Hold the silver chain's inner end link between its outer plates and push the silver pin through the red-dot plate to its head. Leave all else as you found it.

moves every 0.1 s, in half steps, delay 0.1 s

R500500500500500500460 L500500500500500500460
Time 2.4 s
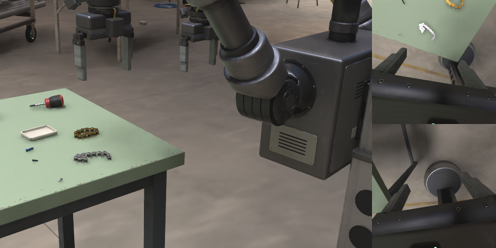C521 R513591606500600500567500574110e579500612 L460572515500600500567500574110e500500464

R495500491494522503460 L497508494499524501460
R485498475486556508460 L491520484496560501460
R479496465478584512460 L487530477494588500460
R476496462477594513460 L483534475494598500460
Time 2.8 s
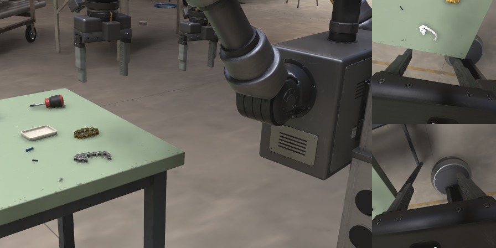C521 R511591603496600495582506557086e579500615 L459574513500600499583501555081e500500463

R475498461474596510460 L484536474494600500460
R475496458469594507460 L484534474493600498460
R475496458465592503460 L484534474492600497469e478518491
R477496461463590501460 L483534475492600497500e476522489
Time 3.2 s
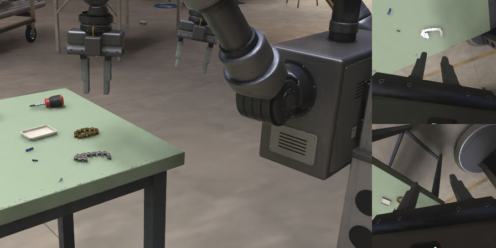C521 R506590595483597483599516494057e579505627 L456581507499600495600501492024e499501463

R476498462460590498464 L484534474492600497500e482518489
R475496458456588497500 L483534472492600497500
R476496459454586494500e490538545 L484532474490600495500
R476496462451586491500 L484534474490600493500
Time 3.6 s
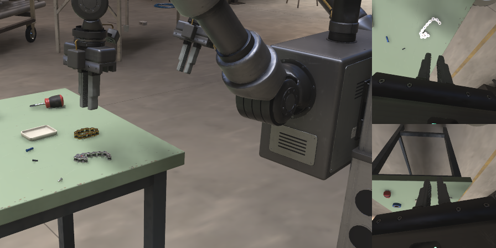C521 R501590587471591471577505437014e578512638 L453588502497600492573497432014e495505461

R475498461448584488500 L484534474490602493500
R476498459445582485500 L484536474489600491500
R475496458443578482500 L484534474489600491500e481520491
R476496459438576481500 L484532474489600491500e476526486
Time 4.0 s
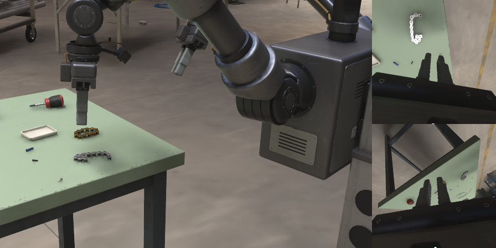C521 R497589580459582461532472409014e575520645 L450595497495599487514488402014e493506461

R475498461437574479500 L484534474489600488500e481524488
R476498459436570478500 L484534474488598487500
R476496459433568475500 L484534474488598487500
R476496462430564472500e477560516 L484532474488598487500
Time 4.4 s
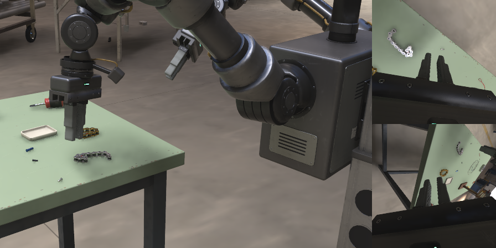C521 R492589572448570451482435426014e571531651 L446602492494599484449483415014e489510459

R476496459428560469500 L484534474486600485500
R476496459426558467500 L484534474486600485500
R476498459425554466500 L483534475487598483500
R476498459424550465500 L484534474487598483500
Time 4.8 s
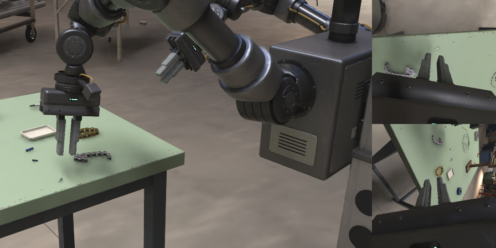C521 R487588564440557443446419477014e566544654 L443608487492598481407485466014e487512460

R475498458421546464500e472580499 L484534474485598481500
R475496461421544464500e475582496 L484534474485598481500
R476496459418540461500 L488526478486576485500
R477496461418536459500 L495514491493540493500
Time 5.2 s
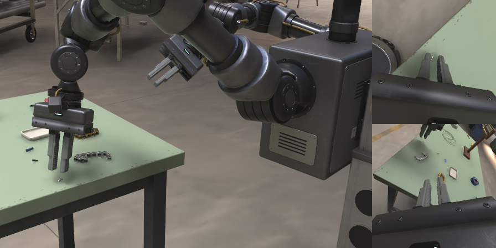C521 R482588556433540437429439536014e561559654 L440615482490597477405498531014e484514461

R476496462417530457500 L499502499
R477496461415528459500
R481498468433522469500e485584475
R489498483464512484500
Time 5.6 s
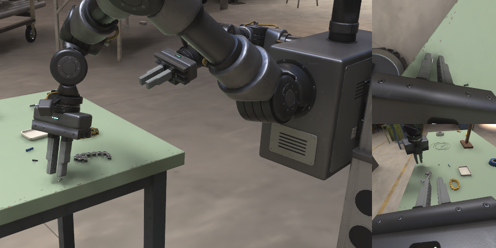C521 R477587549429524434430491571014e556579651 L440616482490597476409500541014e483515461

hold
R501500501
hold
hold
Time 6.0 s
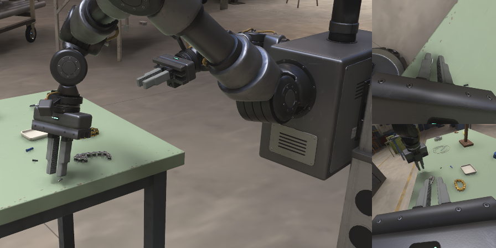C521 R477587547428521434432500574014e555585649 L440616481490597476408500540014e483515461

L500502500
L500510500
L501520501
L501522501
L500516500
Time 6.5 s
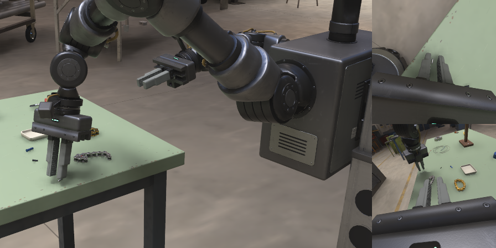C521 R477587547428521434432500574014e555585649 L440618482490597476408500540014e482516461

L500508500
hold
hold
hold
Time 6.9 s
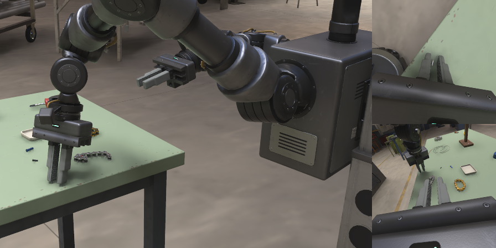C521 R477587547428521434432500574014e555585649 L440620482490597476408500540014e481517461

L501502499
L500504497
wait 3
L501502499
L500502500500498500496
hold
L500502500500500500496
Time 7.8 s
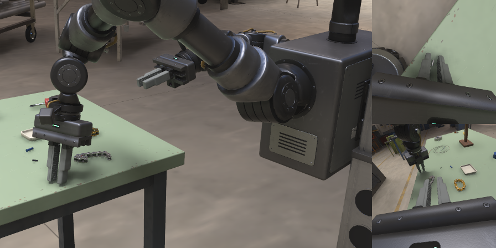C521 R477587548428521434432500574014e555585649 L440620482490597476408500540014e481517461

L500502500500500500497
hold
hold
L500502500500500500497
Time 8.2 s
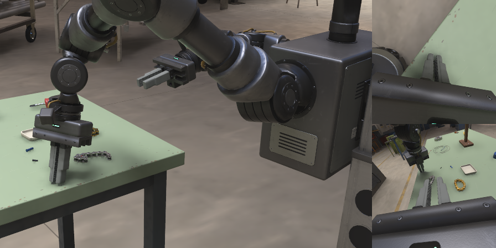C521 R477587547428521434432500574014e555585649 L440620481490597476408500539005e481517461

hold
hold
hold
R480500481 L500476503
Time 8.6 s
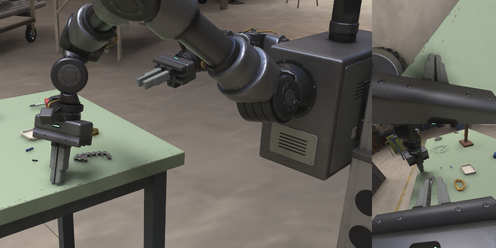C521 R477587547428521434432500574014e555585649 L440620481490597476408500539002e481517461

R456500462 L503454509501502499505
R444500446 L510446526512506492500
R448500450 L521458543520510484500
R466500466 L527468559529512478500
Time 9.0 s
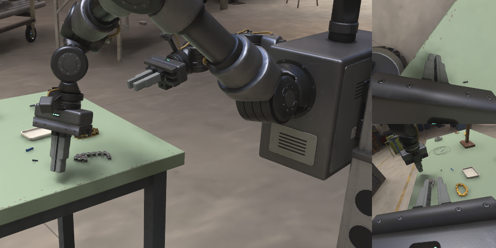C521 R470587542428521434432500573014e551585642 L440614484491597479409500541002e485514461

R485500487 L530474568532514476500
L533478571534514474500
L533476571532514476500
L531476569533514477500
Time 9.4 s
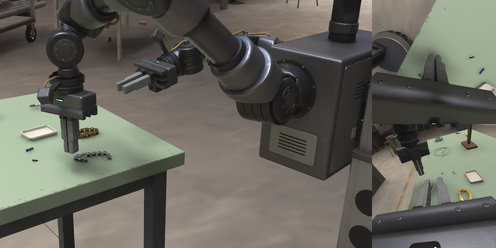C521 R466587537428521434432500574014e548585636 L446608496505600499413505549002e487514457

L530476570535514476500
L531478569535514476500
L533478571534514474500
L533478571532514476500
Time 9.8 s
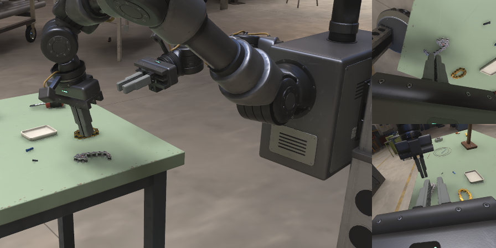C521 R466587537428521434432500574014e548585637 L452603509521596520419506558002e485518453

L533476571532514476500
L530476570533514477500
L531476569535514476500
L531478569535514476500
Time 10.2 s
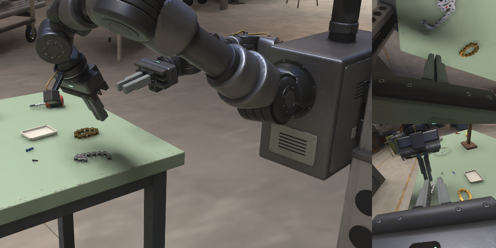C521 R466587537428521434432500574014e548585637 L458599523538585536426504567002e481525452

L529478566532512476500
L520486545522508485500
hold
hold
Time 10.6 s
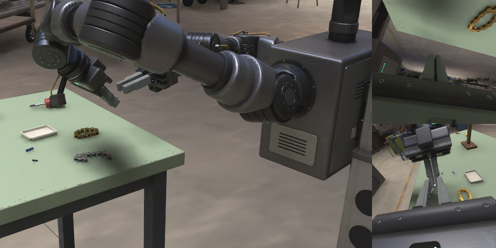C521 R466587537428521434432500574014e548585637 L463595535553570548432501574002e475533451

hold
hold
hold
R496508496
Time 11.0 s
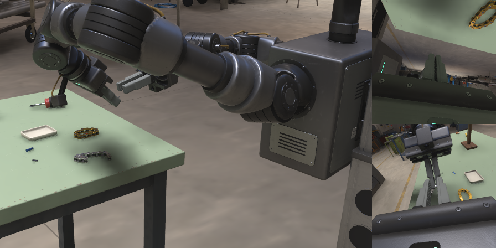C521 R466587537428521434432500574014e548585637 L463595535553569549432500574002e475534450

R492514491
R492516491
R495512494
R497508497 L501498501
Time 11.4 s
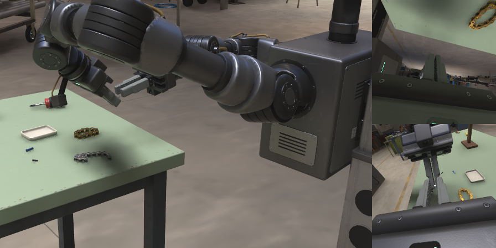C521 R464589536428521434432500574014e548586635 L463595535553570549432500574002e475534450

L501498501
hold
hold
R500500500500500500494
hold
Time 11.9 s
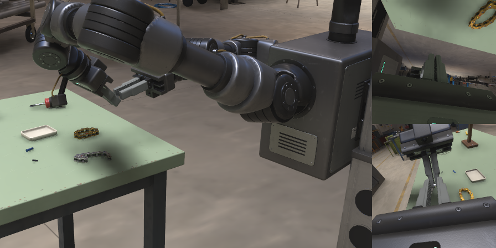C521 R464590536428521434432500574014e547587635 L463595535553570549432500574002e475534450

hold
R501500501500500500497
Re501492504
hold
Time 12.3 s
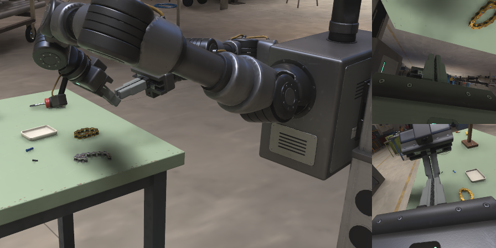C521 R464590536428520434432500574004e547587635 L463595535553570549432500574002e475534450

hold
hold
R500498500 L500500500500500500512
hold
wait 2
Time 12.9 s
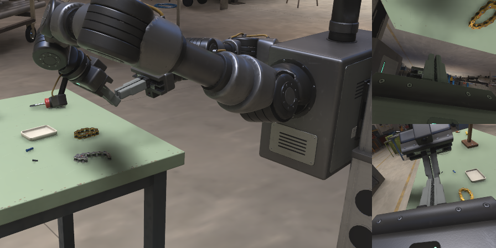C521 R464590536428521434432500574004e547586635 L463595535553569549432500574002e475534450

hold
hold
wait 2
L500500500
L496512496
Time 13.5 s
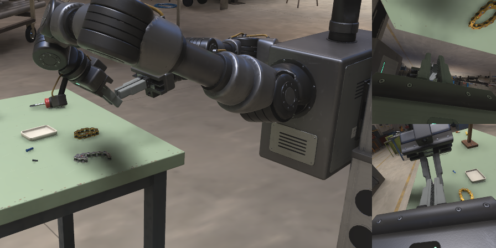C521 R464590536428521434432500574004e547586635 L463595535553570549432500574014e475534450

L493522493
L495520494
hold
L500500500
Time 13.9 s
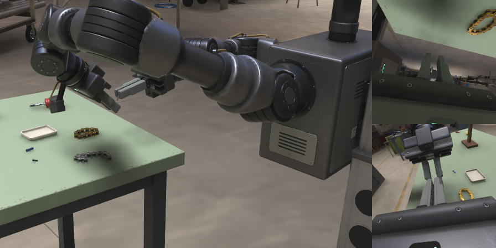C521 R464590536428521434432500574004e547586635 L462598534553569549432500574014e474535451

hold
hold
hold
R522510521506510492500 L499504496475476485507
R544522538511518482500 L499508490450452470500
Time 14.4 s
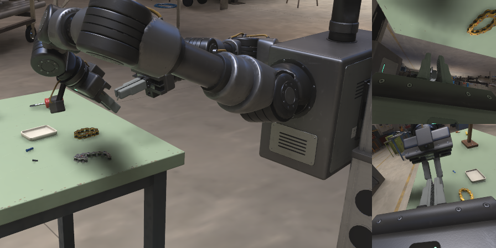C521 R464590536428521434432500574004e547586635 L462598534553570549432500574014e474535451

R559526552512524478500 L499510487436436464500
R560528553514524476500e510454529 L502512487433434463500
R557528553514524476500e509440522 L501512486433434466500
R556528552514524476500 L499512484433432469500
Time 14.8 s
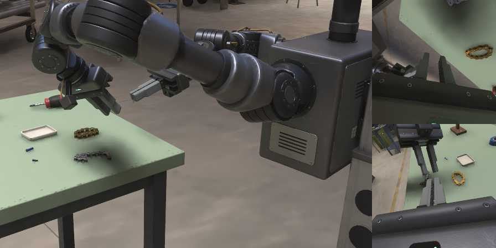C521 R473595544423534446443503582004e550581641 L462600532552575541415538538021e474532454

R555528553514526476500 L498512486436430472500
R557528553514526476500 L499512487434428473500e491494522
R557528553515526475500 L499512487434428476500
R553526552514524476500 L498512486436428478500
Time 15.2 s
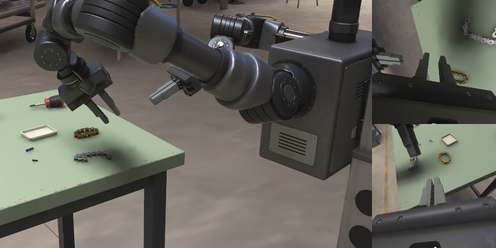C521 R484600554422550462457503590004e551569642 L462602529551580531423558476021e472530459

R535518535510516485500 L498512486437426482500
L501512486437424485500
R503502503 L501512486437422488500
L498514486435422489500
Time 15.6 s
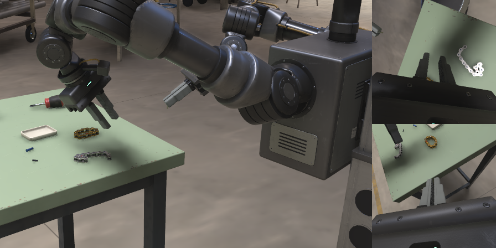C521 R492604561424560474468501595004e551560640 L461605527549585520456544422021e471529464

L498512486438422492500
L499510487439422496500
L501512486439420499500e498486527
L501512486441420501500e497486530
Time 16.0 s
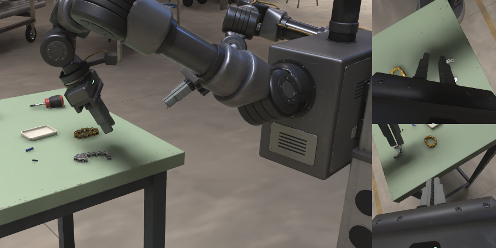C521 R491604561424560474468500595004e551559640 L461607524547588509507507400021e469527469

L499512487442420502500e496490528
L499512487442420505500e500484533
L499512487443418509500e502484531
L499512484443418512500
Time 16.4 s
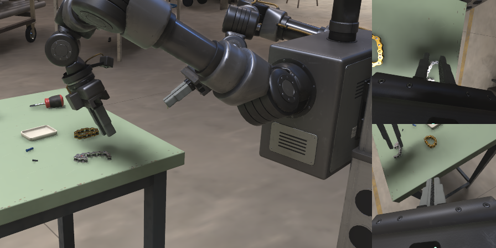C521 R491604561424560474468500595004e551559640 L461610521544590498557471423021e469525474

L499512484446418515500
L498510486447418516500e502488531
L499512487447418519500e502488531
L499510487447416522500
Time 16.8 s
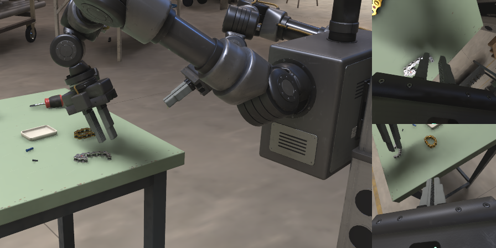C521 R491604561424560474468500595004e551559640 L461612518540591487588458478021e469523480

L499512487450416525500
L498512486449418528500e500492530
L499512484451418529500e502490534
L499510487454424529500
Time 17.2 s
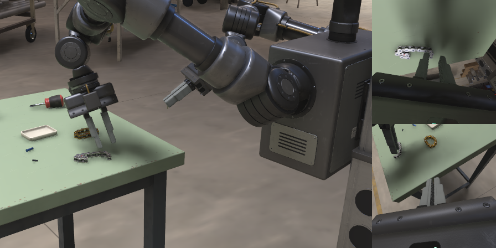C521 R491604561424560474468500595004e551559640 L460615516536590476588476541021e468522485

L500506492470448520500
hold
hold
hold
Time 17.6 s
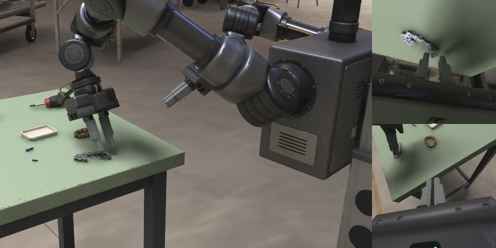C521 R491604561424560474468501595004e551559640 L460616514533589469568500573021e468522489

hold
hold
hold
L500508500501498501500
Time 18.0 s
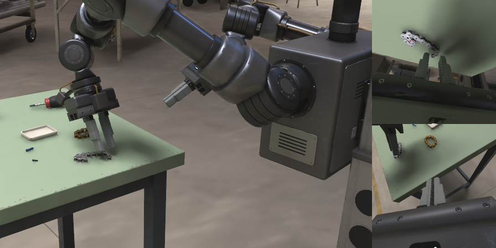C521 R491604561424560474468500595004e551559640 L460616514533589469568500573021e468522489

L499516501503494503500
L499520501
L500518500
hold
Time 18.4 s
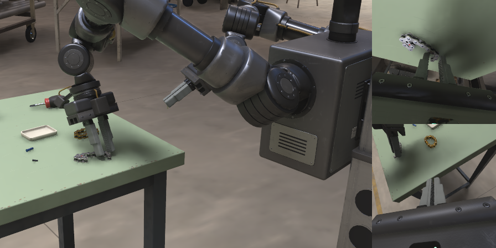C521 R491604561424560474468500595004e551559640 L460619514533590471566500575021e467523488

L500506500
L500502500
L500502500500500500492
hold
hold
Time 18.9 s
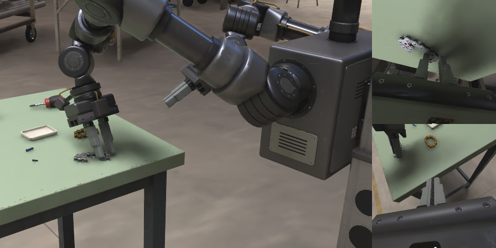C521 R492604561424560474468500595004e551559640 L460620514533590471566500575021e466524488

L500502500500500500495
hold
L500502500500500500497
hold
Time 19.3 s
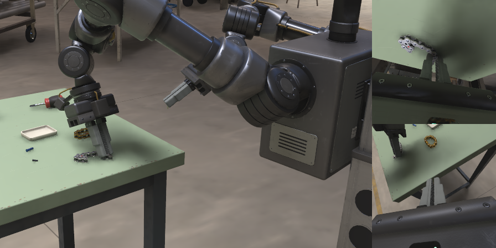C521 R492604561424560474468500595004e551559640 L460620514533590471566500575009e466524488

L500502500500500500497
hold
hold
L497500508504532507500
L492498518509566513500
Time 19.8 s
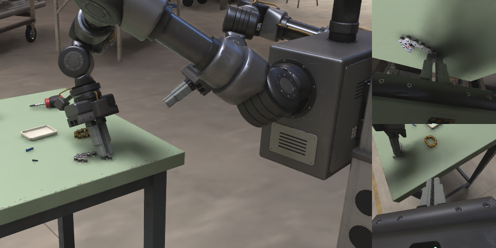C521 R492604561424560474468500595004e551559640 L460620514533590471567500574008e466524488

L492496524510586510500
L493496525505590506500
L493498522501590501500e505492528
L492500521500588500500e501498518
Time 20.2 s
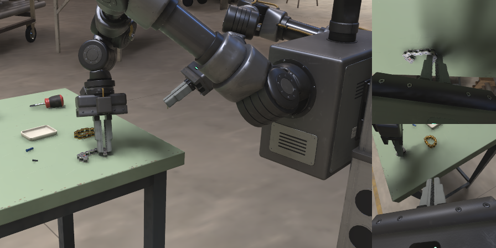C521 R492604561424560474468500595004e551559640 L458619518508593464596502527008e470519494

R500500500 L491500519500588500500e504494513
L491498519500588500500
L494498520500588500500
L492500518500590500500
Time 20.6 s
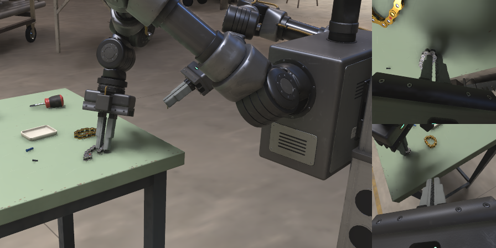C521 R492604561424560474468500595004e551559640 L457619522487593465595502468008e471517497

L492500518501590501500
L491500517501588501500
L494498517500588500500
L495500518500588500500e492516442
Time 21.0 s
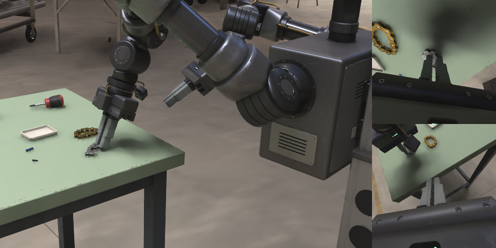C521 R492604561424560474468500595004e551559640 L455619525469593479560502420008e472515494

L496500520500590500500e490524430
L499500517500590500500e489532420
L502500517500590500500
L508500517500590500500e499538411
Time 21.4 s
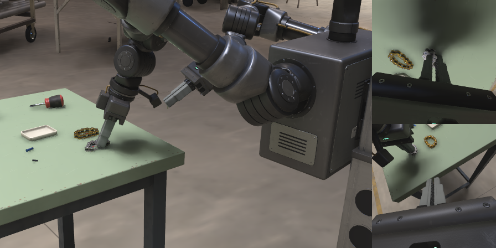C521 R491604561424560474468501595004e551559640 L455619529463593500505502400008e471519482

L509500519500590500500
L513500517500590500500
L513500517500590500500
L515500519500588500500
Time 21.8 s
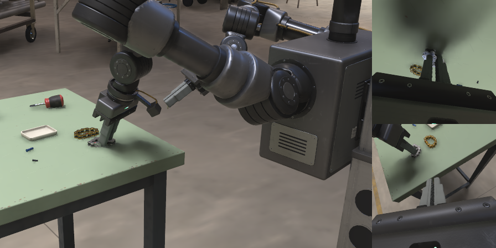C521 R492604561424560474468500595004e551559640 L457619532470593521447502415008e471528465

L516500520501588501500
L518500519501590501500
L518500519500590500500
L516500520500590500500
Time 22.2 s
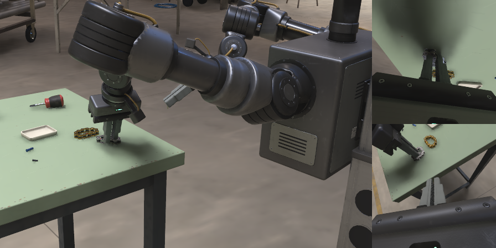C521 R492604561424560474468500595004e551559640 L460619536487593535408502460008e471539453

L516500523500590500500e488508514
L516500523500590500500e485496528
L517500525500590500500e483482546
L516500526500590500500e484472559
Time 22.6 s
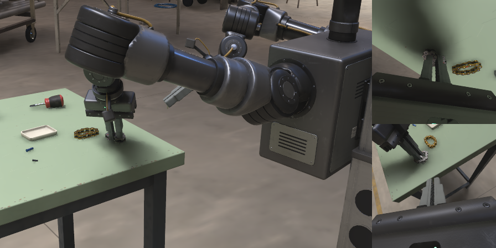C521 R491604561424560474468500595004e551559640 L463619540509593536402502519008e469541454

L516500526500586500500e483468570
L515500527500582500500
L515500525500574500500
L512500522501564501500
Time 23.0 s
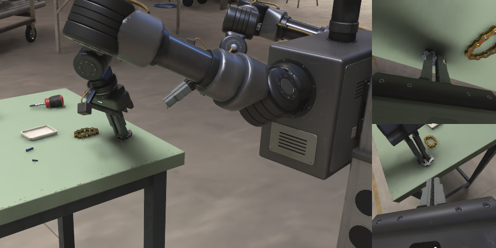C521 R491604561424560474468500595004e551559640 L465619545527593525427503569008e466535467

L508500514501540501500
hold
hold
hold
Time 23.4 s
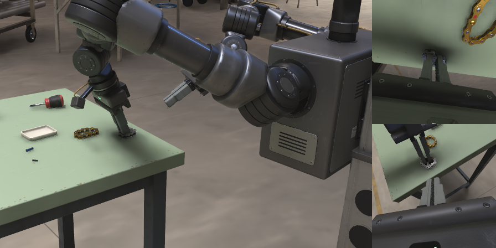C521 R492604561424560474468500595004e551559640 L467619548532593518446502584008e465530477

hold
hold
hold
hold
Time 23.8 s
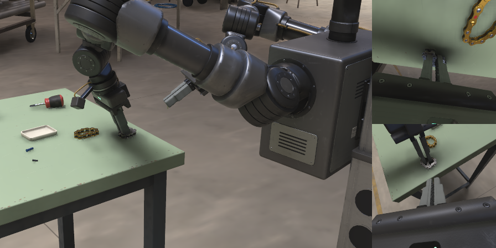C521 R492604561424560474468500595004e551559640 L467619548532593519446502584008e465530477

hold
hold
R467510487500498500500 L486500499500516500500
R433522475500496500500 L472502499500530500500
